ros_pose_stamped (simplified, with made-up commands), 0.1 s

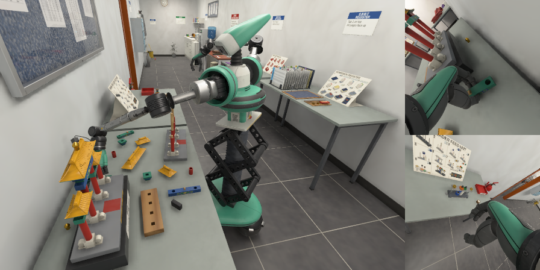R 498 -298 349, 0 0 -100, 100 8 0, 41, tips 15 19 124, 24 75 125, 6 75 125, -10 40 66, -21 39 59. L 378 711 16, -1 0 -100, 70 -71 -1, 21, tips 15 -28 125, 24 -64 126, 6 -64 126, -10 -40 66, -21 -39 59. Base. Camera -398 1052 672, 45 -74 -50, -85 -53 3
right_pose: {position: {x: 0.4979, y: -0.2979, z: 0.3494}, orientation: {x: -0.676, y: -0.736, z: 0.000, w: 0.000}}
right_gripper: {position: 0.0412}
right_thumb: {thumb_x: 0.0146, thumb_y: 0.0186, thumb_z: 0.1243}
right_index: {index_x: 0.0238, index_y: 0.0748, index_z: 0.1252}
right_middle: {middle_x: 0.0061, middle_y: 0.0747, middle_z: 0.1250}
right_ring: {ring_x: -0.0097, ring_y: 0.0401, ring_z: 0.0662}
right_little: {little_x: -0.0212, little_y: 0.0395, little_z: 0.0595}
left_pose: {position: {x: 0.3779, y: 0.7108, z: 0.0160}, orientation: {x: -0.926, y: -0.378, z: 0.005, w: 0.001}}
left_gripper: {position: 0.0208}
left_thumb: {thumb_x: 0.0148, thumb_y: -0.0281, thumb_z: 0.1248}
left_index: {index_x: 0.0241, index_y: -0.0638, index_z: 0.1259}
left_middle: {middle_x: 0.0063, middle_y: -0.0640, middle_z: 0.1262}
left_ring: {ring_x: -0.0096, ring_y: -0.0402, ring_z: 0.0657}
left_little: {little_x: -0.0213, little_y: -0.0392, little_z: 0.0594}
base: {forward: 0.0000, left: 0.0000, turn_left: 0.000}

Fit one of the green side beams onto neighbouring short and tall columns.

right_pose: {position: {x: 0.4980, y: -0.2981, z: 0.3493}, orientation: {x: -0.676, y: -0.737, z: 0.000, w: 0.000}}
right_gripper: {position: 0.0411}
right_thumb: {thumb_x: 0.0147, thumb_y: 0.0184, thumb_z: 0.1243}
right_index: {index_x: 0.0238, index_y: 0.0741, index_z: 0.1252}
right_ring: {ring_x: -0.0098, ring_y: 0.0403, ring_z: 0.0654}
right_little: {little_x: -0.0217, little_y: 0.0396, little_z: 0.0589}
left_pose: {position: {x: 0.3780, y: 0.7107, z: 0.0159}, orientation: {x: -0.926, y: -0.378, z: 0.006, w: 0.000}}
left_gripper: {position: 0.0064}
left_thumb: {thumb_x: 0.0158, thumb_y: -0.0351, thumb_z: 0.1228}
left_index: {index_x: 0.0231, index_y: -0.0618, index_z: 0.1249}
left_middle: {middle_x: 0.0063, middle_y: -0.0620, middle_z: 0.1242}
left_ring: {ring_x: -0.0096, ring_y: -0.0403, ring_z: 0.0652}
left_little: {little_x: -0.0210, little_y: -0.0390, little_z: 0.0590}
base: {forward: 0.0000, left: -0.0001, turn_left: 0.000}
